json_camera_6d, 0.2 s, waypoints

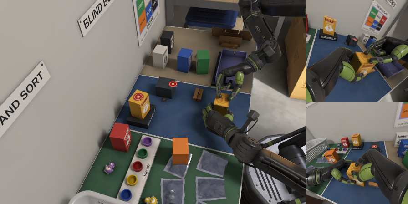R 257 -22 903, -28 96 4, -94 -28 20, 9, tips 18 29 124, 15 62 125, 6 43 72, -10 40 64, -21 39 58. L 250 28 936, 33 -35 88, 92 32 -22, 48, tips 15 -15 125, 21 -79 125, 4 -77 126, -13 -75 122, -27 -74 109. Base. Camera 789, -7 -65 -75
{"right": {"position": [0.257, -0.022, 0.903], "rotation": [-0.206, -0.020, -0.978, -0.937, -0.284, 0.203], "gripper": 0.009, "thumb": [0.018, 0.029, 0.124], "index": [0.015, 0.062, 0.125], "middle": [0.006, 0.043, 0.072], "ring": [-0.010, 0.040, 0.064], "little": [-0.021, 0.039, 0.058]}, "left": {"position": [0.250, 0.028, 0.936], "rotation": [0.209, -0.881, -0.424, 0.922, 0.322, -0.215], "gripper": 0.048, "thumb": [0.015, -0.015, 0.125], "index": [0.021, -0.079, 0.125], "middle": [0.004, -0.077, 0.126], "ring": [-0.013, -0.075, 0.122], "little": [-0.027, -0.074, 0.109]}, "base": [0.000, 0.000, 0.000]}

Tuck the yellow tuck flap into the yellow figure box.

{"right": {"position": [0.257, -0.021, 0.901], "rotation": [-0.209, -0.017, -0.978, -0.936, -0.288, 0.205], "gripper": 0.007, "thumb": [0.015, 0.031, 0.124], "index": [0.015, 0.062, 0.125], "middle": [0.006, 0.043, 0.073], "ring": [-0.010, 0.040, 0.064], "little": [-0.022, 0.039, 0.059]}, "left": {"position": [0.250, 0.028, 0.937], "rotation": [0.209, -0.881, -0.425, 0.921, 0.323, -0.216], "gripper": 0.033, "thumb": [0.015, -0.021, 0.123], "index": [0.021, -0.076, 0.125], "middle": [0.004, -0.075, 0.125], "ring": [-0.012, -0.073, 0.122], "little": [-0.027, -0.074, 0.109]}, "base": [0.000, 0.000, 0.000]}
